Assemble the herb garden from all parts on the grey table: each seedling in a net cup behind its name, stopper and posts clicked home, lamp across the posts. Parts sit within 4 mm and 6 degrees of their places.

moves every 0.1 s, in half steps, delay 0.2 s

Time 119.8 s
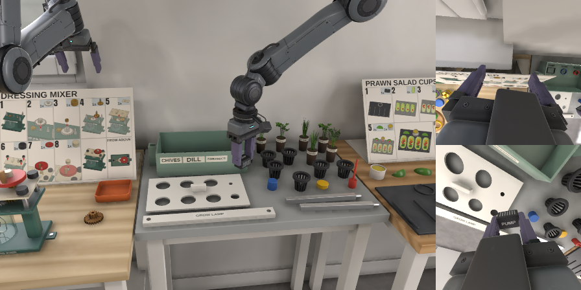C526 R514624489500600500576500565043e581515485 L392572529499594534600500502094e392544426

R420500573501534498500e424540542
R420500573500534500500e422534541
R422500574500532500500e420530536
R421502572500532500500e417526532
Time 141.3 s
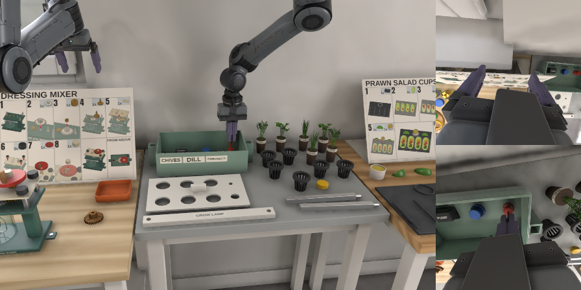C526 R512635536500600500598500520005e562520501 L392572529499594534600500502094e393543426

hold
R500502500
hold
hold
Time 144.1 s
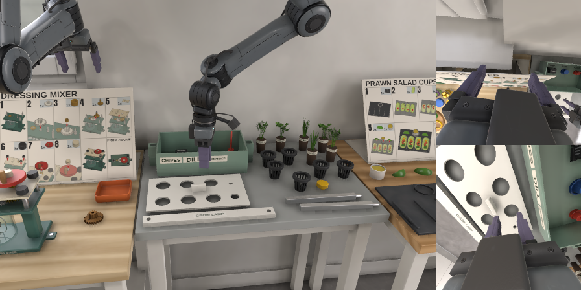C526 R491632484500600499501501600036e557524499 L392572529499594534600500502094e393543426

R487512470500482500500
R492508479500488500500
R496504489
hold
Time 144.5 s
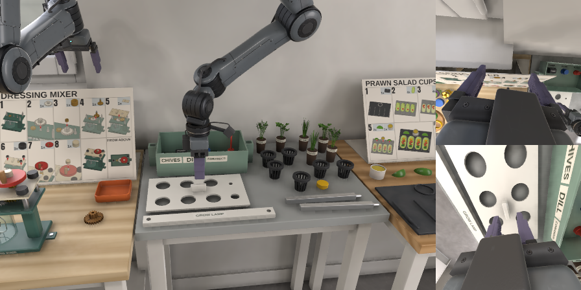C526 R488635476500600500486500599036e552527499 L392572529499594534600500502094e392544426

hold
hold
R499516502
R497534501501500503500
R496544498
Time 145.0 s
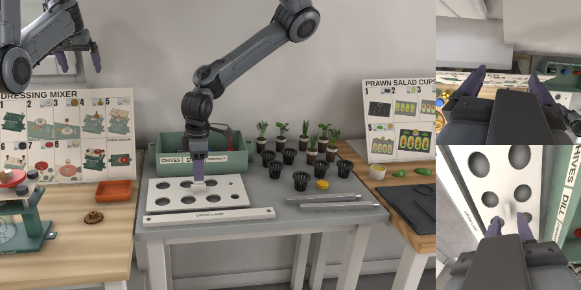C526 R487636476500600500486501599036e552527499 L392572529499594534600500502094e392544426

R498548499
R499538502
R500524500
hold
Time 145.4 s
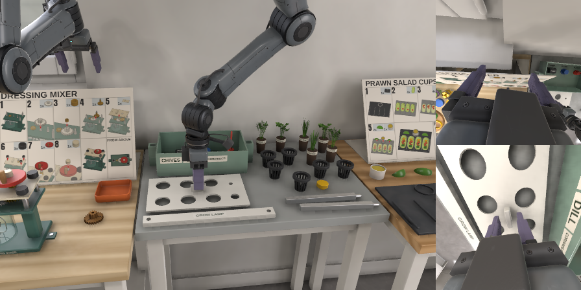C526 R487646476499600500486500599036e548530497 L392572529499594534600500502094e392544426

R500502500
R500500500
R500502500500500500464
hold
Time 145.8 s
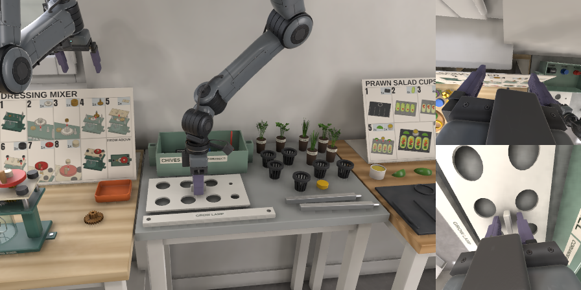C526 R487648476499600500486500599036e547531496 L392572529499594534600500502094e392544426

hold
hold
hold
hold
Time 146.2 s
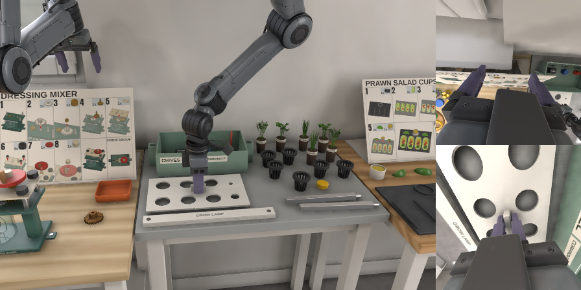C526 R487648476499600500486500599012e547531496 L392572529499594534600500502094e392544426

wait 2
R500480500e505492509
R500458500e516484514
R501432507e528478515
R501410512500502500500e537474515
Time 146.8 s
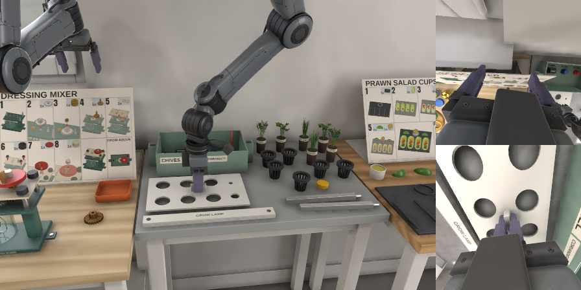C526 R487645476499600500486500599012e549529498 L392572529499594534600500502094e393543426

R501400527e535472516
R501404542e526470521
R501422566501502498500
R499442588
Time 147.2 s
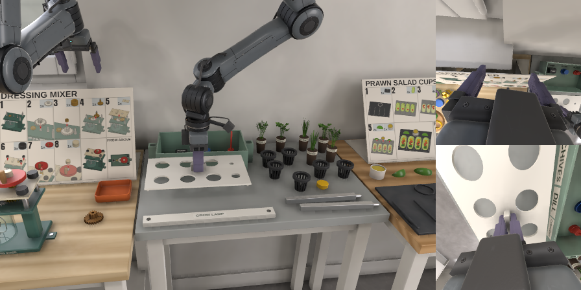C526 R487626480499600500487500599012e557523502 L392572529499594534600500502094e393544426

R500468601500502500500
R501490608500502500500
R501502608e488474532
R498506605500502500500e481478531
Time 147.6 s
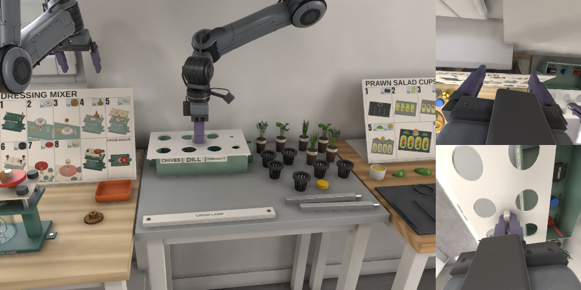C526 R487615500499600500488500599012e557516508 L392572529499594534600500502094e393544426

R500510590e481486522
R500512572e482492516
R500512548
R500510529
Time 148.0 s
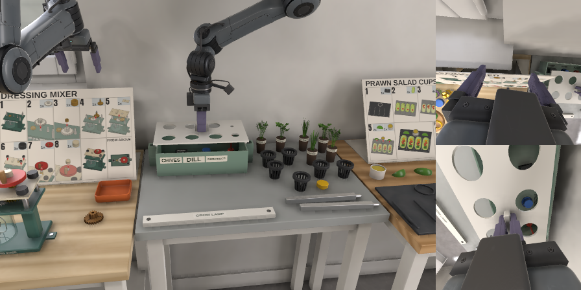C526 R487617521500600500489500599012e553513513 L392572529499594534600500502094e392544426

R501506512
hold
R500498500
hold
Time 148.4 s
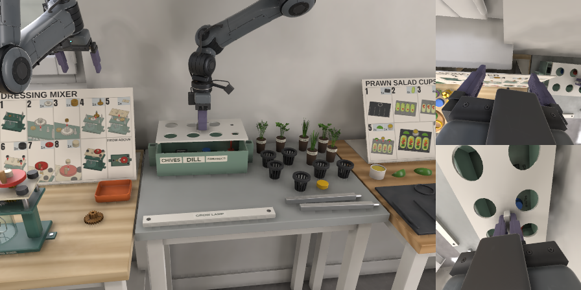C526 R488619526499600500489500599012e552513514 L392572529499594534600500502094e392544426

hold
R500504500
R500508500
R500510500
R500510500
R498512499
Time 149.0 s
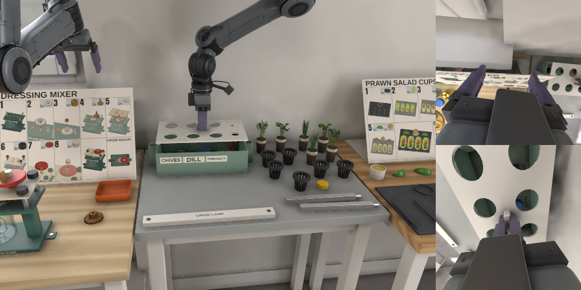C526 R487620526499600500489500599012e551514514 L392572529499594534600500502094e392544426

R498510499
R500510500
R500510500
R500510500
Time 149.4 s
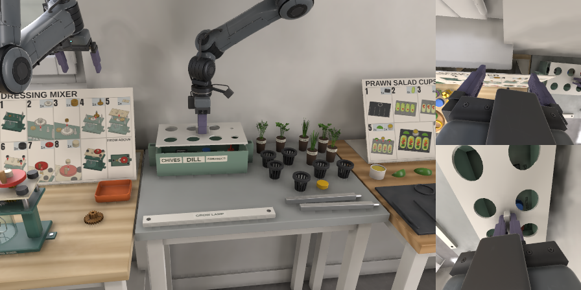C526 R487623526499600500489500599012e551515513 L392572529499594534600500502094e392544426

R499508502
R500510500
R500510500
R500510500
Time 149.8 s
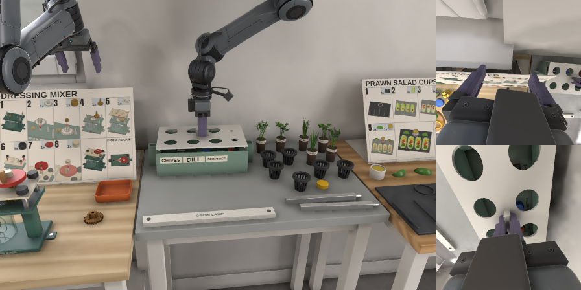C526 R487626526499600500489500599012e550516513 L392572529499594534600500502094e392544426

R502510501
R500510500500500500521
R500508500
hold
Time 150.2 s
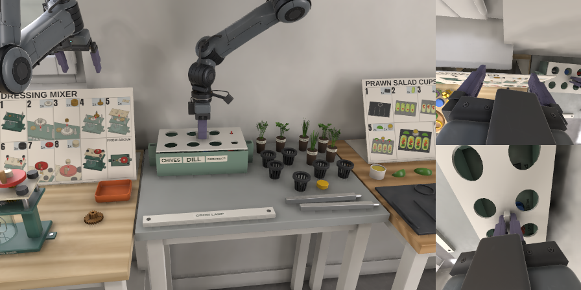C526 R488628526499600500489500599012e549517512 L392572529499594534600500502094e392544426

hold
hold
hold
hold
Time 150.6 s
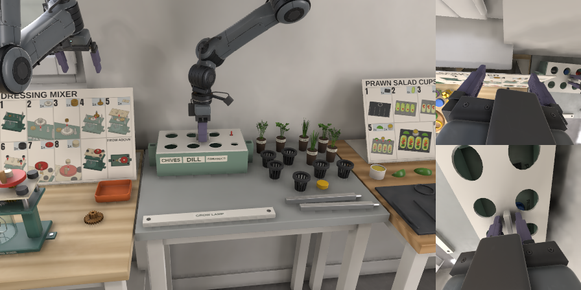C526 R487629526499600500489500599033e548517512 L392572529499594534600500502094e392544426

hold
R503482499
R512462499500502500500
R542454499501510503500
R571456495501520503500e582466485
R589474492500530504500e588468470
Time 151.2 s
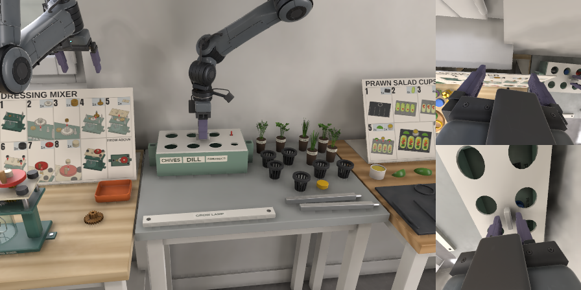C526 R489623526499600500491499600033e555514512 L392572529499594534600500502094e393544426

R591494493500536504534e585474458
R590508491500538504500
R587514493501538507500
R586520495501536507500
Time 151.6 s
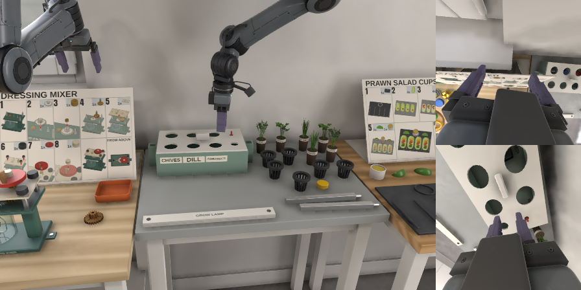C526 R511619524496600502518499598033e573508503 L392572529499594534600500502094e393544426

R588522496502536505500
R588528494502536505500
R589532492502534505500
R577536496501524503500e521492474
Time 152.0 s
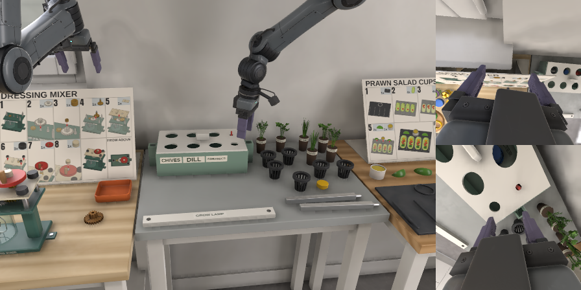C526 R528624523493600504542499591067e585505492 L392572529499594534600500502094e393544426

R559538496501514503500
R533534500
R517526497500502500500
R504514500
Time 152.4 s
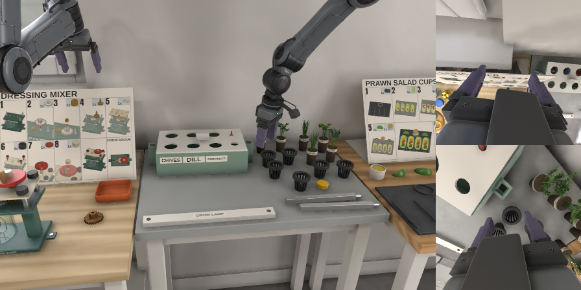C526 R544632522491599506556500583067e588505488 L392572529499594534600500502094e393543426

hold
hold
hold
R500516500
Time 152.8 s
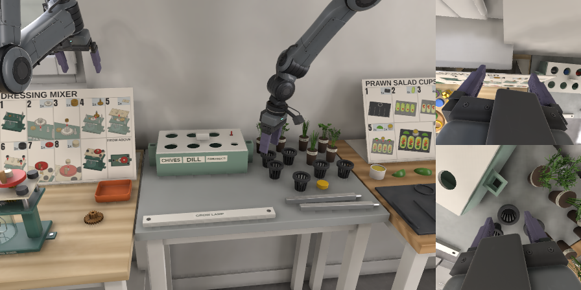C526 R544634522491599506556500583067e587506488 L392572529499594534600500502094e393543426

R500534500498498499500
R496534498
R498526499
R501514498
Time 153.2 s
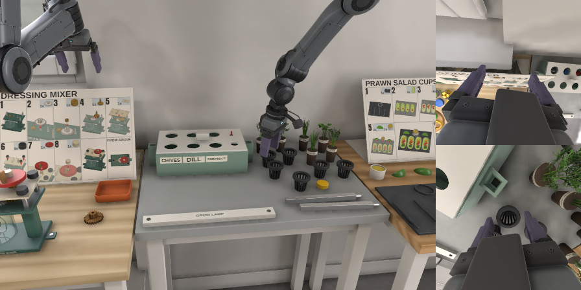C526 R544640522491599505555500583067e584509489 L392572529499594534600500502094e392544426

hold
hold
R499500502500500500482
hold
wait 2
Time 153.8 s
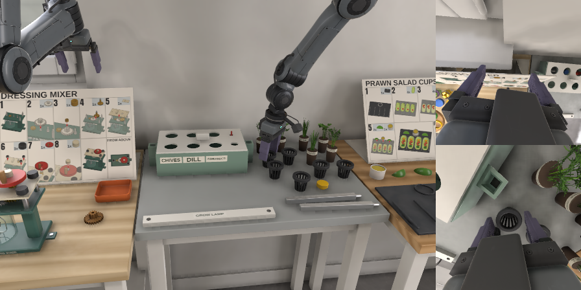C526 R544641522491599505556500583067e583510489 L392572529499594534600500502094e393543426

hold
hold
hold
hold
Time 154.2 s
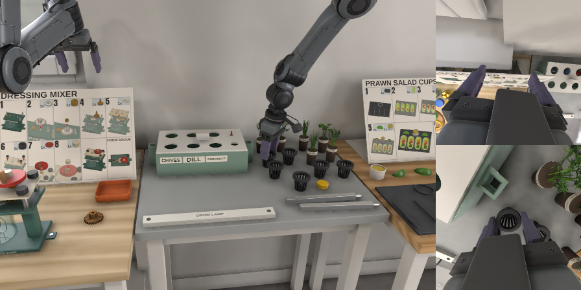C526 R544641522491599505556500583052e583510489 L392572529499594534600500502094e393543426

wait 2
R500482500
R498460499
R492434503500502500500
R479414502500504500500e534452498
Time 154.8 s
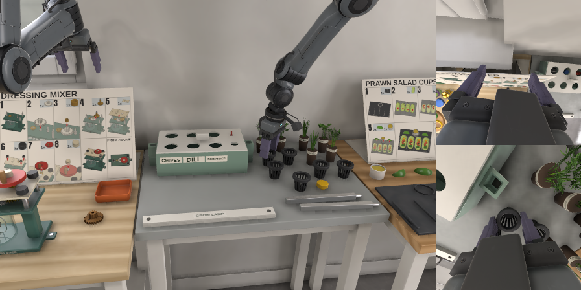C526 R544637522491599506555500583051e585508488 L392572529499594534600500502094e393543426

R460408506500504500500
R441414508500506500500
R423430511500506500500
R409446511500506500500
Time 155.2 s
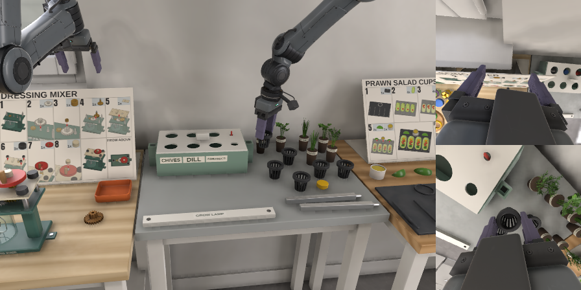C526 R534616524492599507559499581051e590499488 L392572529499594534600500502094e392544426

R399464515500506500500
R394478515500506500500e442530555
R390486514500506500500
R392490514498508499500
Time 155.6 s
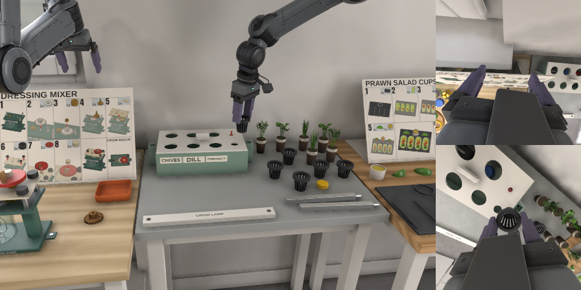C526 R514609526492599507562499578051e582504497 L392572529499594534600500502094e392544426

R393492513498508499500
R392492514500506500500
R392494514500506500500e408526542
R392498514500506500500e404522537
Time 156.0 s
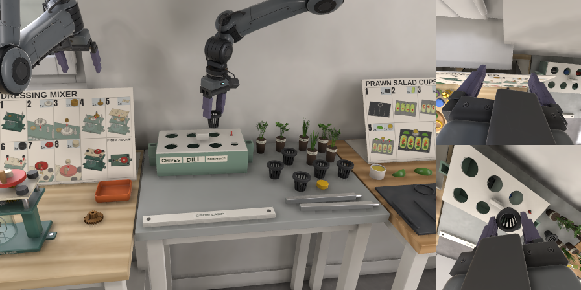C526 R491607530493599507566500575051e564512508 L392572529499594534600500502094e392544426

R396506516500504500500e403522528
R404518513500504500500e406522518
R423532509e422518508
R447540506
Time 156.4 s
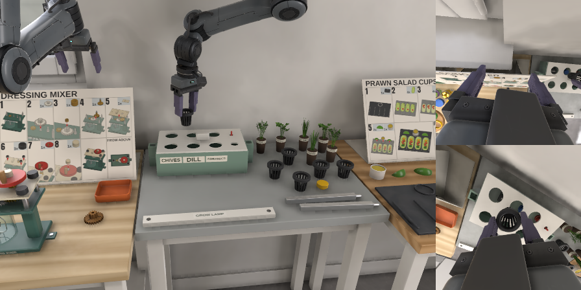C526 R468609533493599507569500572051e543517514 L392572529499594534600500502094e392544426

R472538503
R490528502
R497514501
hold
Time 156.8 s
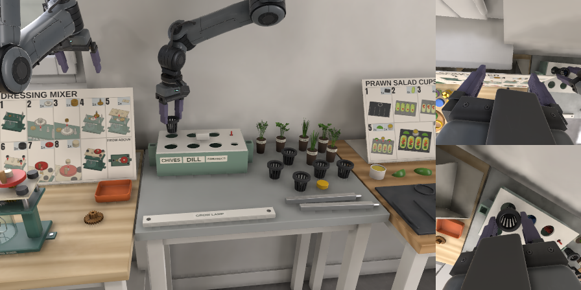C526 R460617534493599507569500572051e533520514 L392572529499594534600500502094e392543426

hold
hold
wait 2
R500512500
R501526498
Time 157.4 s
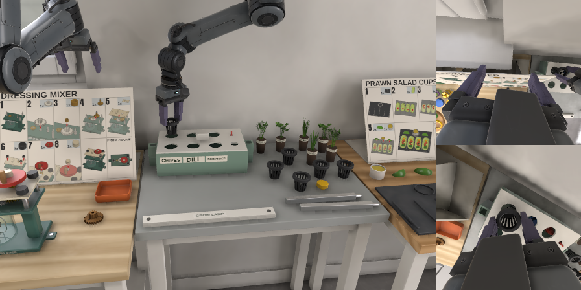C526 R460617534493599508569500572051e533520514 L392572529499594534600500502094e393544426

R501534498
R500534500
R499530502
R500526500
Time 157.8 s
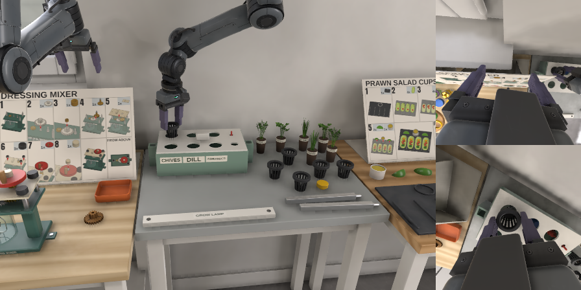C526 R460623534493599507569500572051e531522512 L392572529499594534600500502094e392544426

R501520498
R500514500501502503515
R500508500
R500504500500500500500
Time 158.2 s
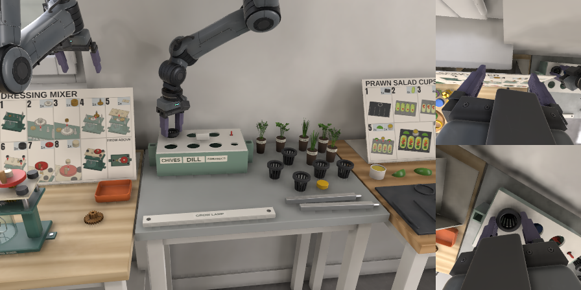C526 R460628534493599508569500572051e530523511 L392572529499594534600500502094e392544426

hold
hold
hold
R505484498
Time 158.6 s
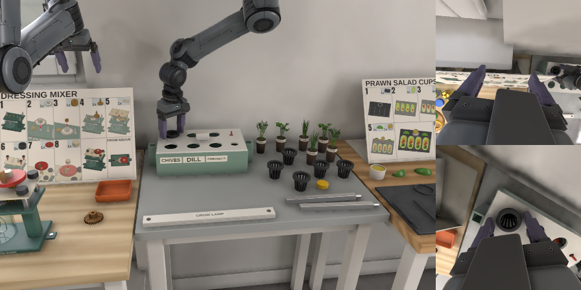C526 R460629534492599508570500572066e530523511 L392572529499594534600500502094e393544426

R516468494
R543464489e554484507
R569466479499500497500
R588476472
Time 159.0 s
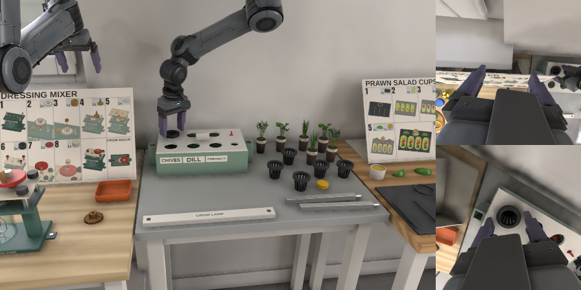C526 R462624533492599508570500572066e537522512 L392572529499594534600500502094e393544426

R594488468496500498500
R598496463495500498500
R597500465497500497500e581476476
R596504467497500497500e576474473
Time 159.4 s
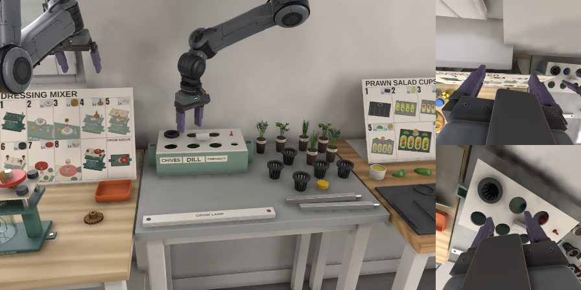C526 R482620527494600506570500572066e556518507 L392572529499594534600500502094e393544426

R598504468497500497500e574472468
R599504466497500497500e571472464
R598504468497500497500e568470463
R598504468496500498500e565468459
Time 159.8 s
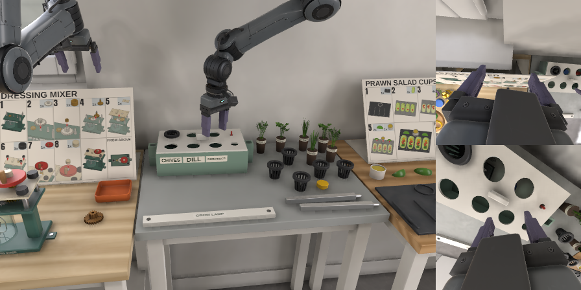C526 R503620519496600504570499572066e572512501 L392572529499594534600500502094e393544426

R597504465496500498500e561466458
R596508467497500497500e554466459
R595514466497500497500
R591522469
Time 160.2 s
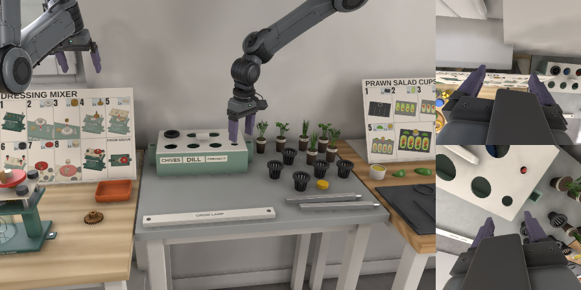C526 R525621511498600502570500572066e586504491 L392572529499594534600500502094e392544426

R583532472498500499500
R565540479
R541544488
R520538494
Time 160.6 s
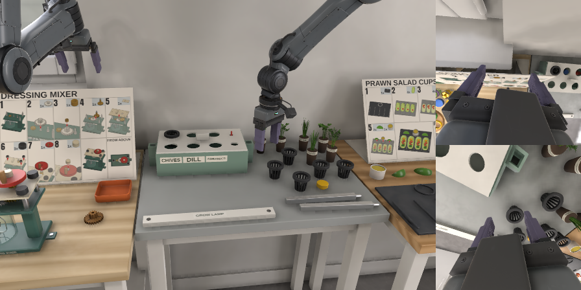C526 R544627505500600500570500572066e592501484 L392572529499594534600500502094e392544426

R506526496
R501512498
hold
hold
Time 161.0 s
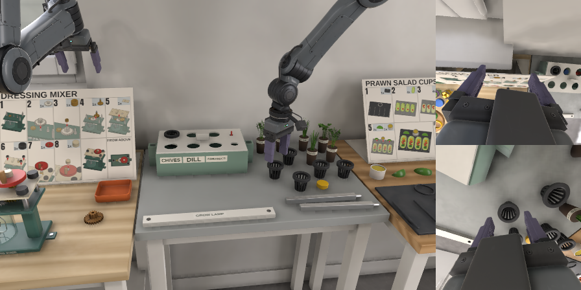C526 R548634503500600500570500572066e590504483 L392572529499594534600500502094e392544426

hold
R501518503
R501534503
R497536501e479522512
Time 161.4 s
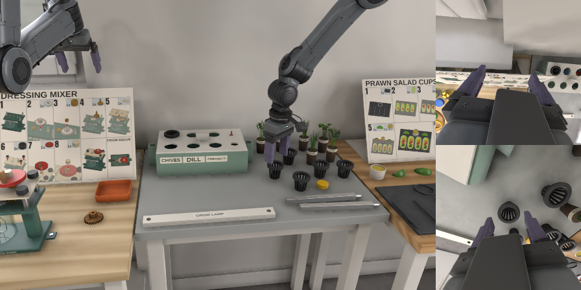C526 R548636504500600500570500572066e590505483 L392572529499594534600500502094e392544426

R498526499499500497500
R499514502
R500504500500500500500
R501500498
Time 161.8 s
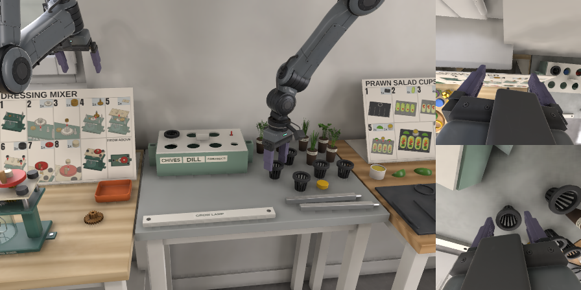C526 R548642504501600500570500572066e586509485 L392572529499594534600500502094e392544426

R501500498500500500482
R500500500
hold
hold
hold
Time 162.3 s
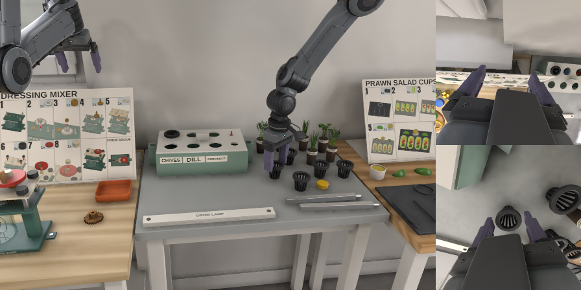C526 R548642504500600500570500572066e586509485 L392572529499594534600500502094e392544426

hold
hold
hold
R498484499
R496462500
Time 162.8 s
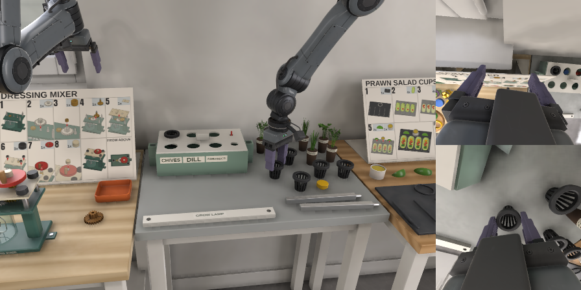C526 R548642504500600500570500572052e586509485 L392572529499594534600500502094e392544426

R492436503
R483418503
R463414505
R442420506
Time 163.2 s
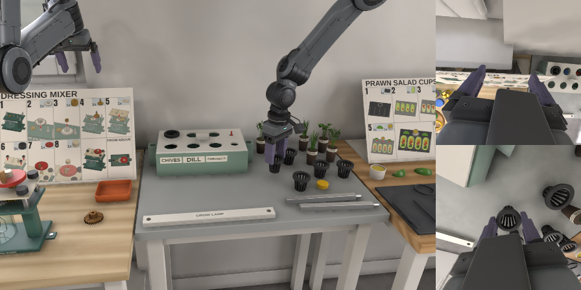C526 R546631504500600500570500572052e592501484 L392572529499594534600500502094e393544426

R423436509e487498529
R410456509e468516545
R399476509500500500500e451534550
R394490511e439544551
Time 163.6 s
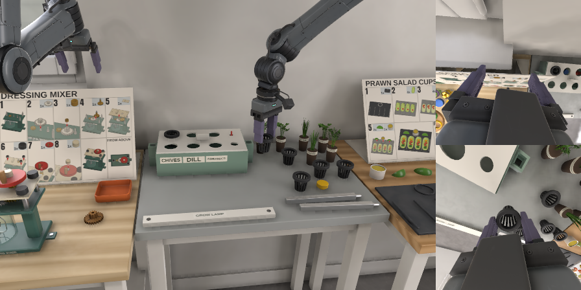C526 R533615505500600500570500572052e590500489 L392572529499594534600500502094e392544426

R394498511e428546553
R396502512e420546549
R396502512e416544545
R397504510e412542539
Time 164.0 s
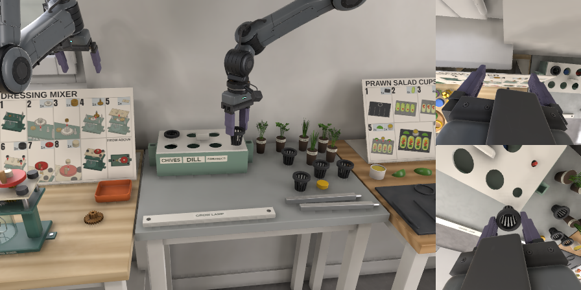C526 R507613508500600500570500572052e574510500 L392572529499594534600500502094e392543426

R397504510e409536535
R397504510e404532531
R398504511e405528525
R403506511e408522518
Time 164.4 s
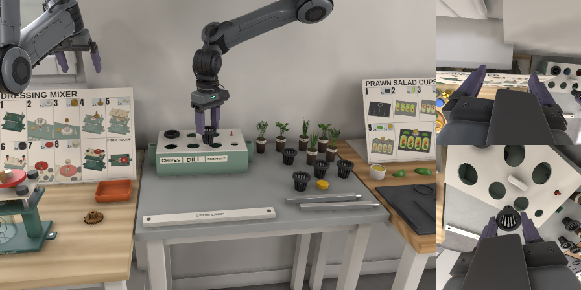C526 R487614510500600500570500572052e554518508 L392572529499594534600500502094e392544426

R417508508e420516512
R433510507e436510506
R456510504e457508502
R475508502e476504500
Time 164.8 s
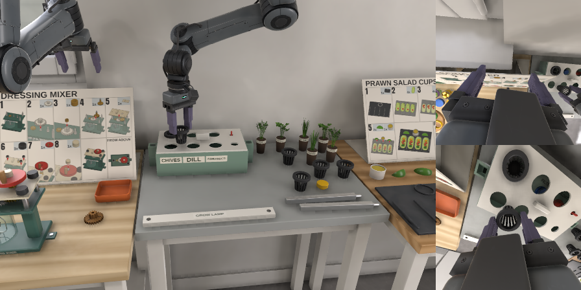C526 R467616513500600500570500572052e536522511 L392572529499594534600500502094e392543426

R488506501
hold
hold
hold
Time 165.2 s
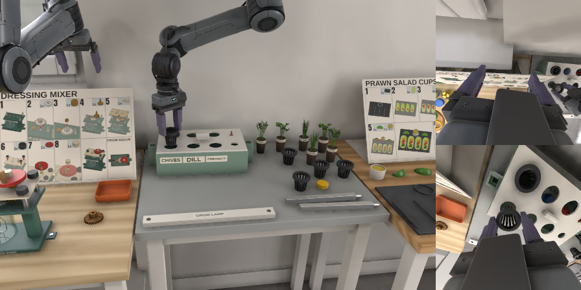C526 R462617513500600500570500572052e532523511 L392572529499594534600500502094e393543426

hold
hold
R502500501
hold
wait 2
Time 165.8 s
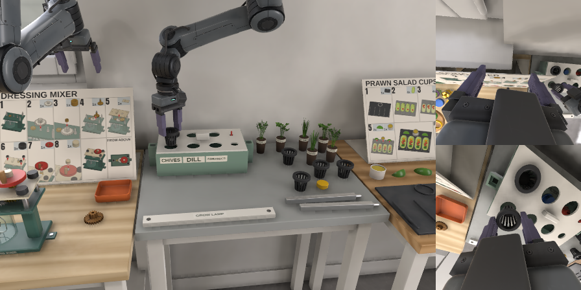C526 R462617513500600500570500572052e532523511 L392572529499594534600500502094e393543426

R498512499
R499526497
R499534497501500503500
R501534498
R503530499
